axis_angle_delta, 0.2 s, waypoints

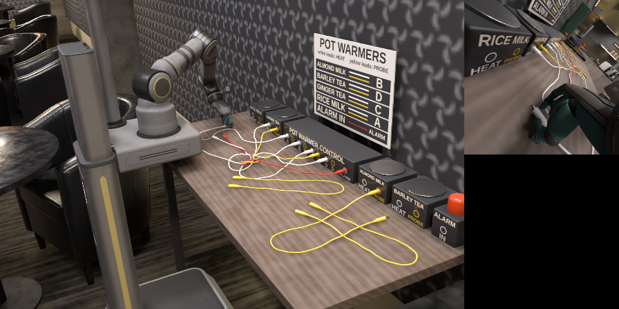R 405 234 822, 10 0 -99, 0 -100 0, 11, tips 13 22 91, 14 55 92, 5 37 54. Base. Camera -293 -1512 1513, 34 85 -40, 91 -40 -7

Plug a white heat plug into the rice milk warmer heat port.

gripper: 1.2; thumb: 0.1 0.0 0.0; index: 0.0 0.1 0.0; middle: 0.0 0.0 0.5
base: 0.0 0.0 0.0
